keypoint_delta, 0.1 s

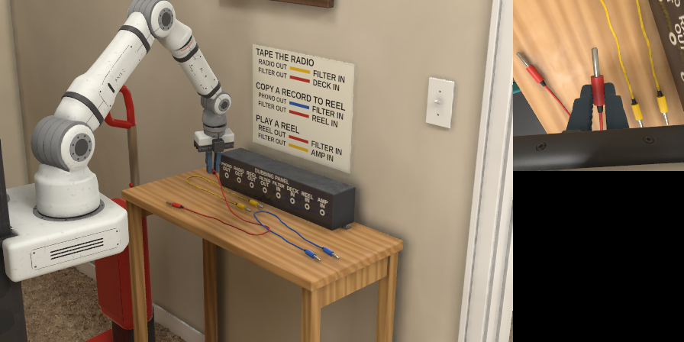R -132 764 2186, -7 98 16, 92 0 39, 12. Camera 879, 0 33 94, 100 0 0

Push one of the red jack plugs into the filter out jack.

R520499502518501510497501494
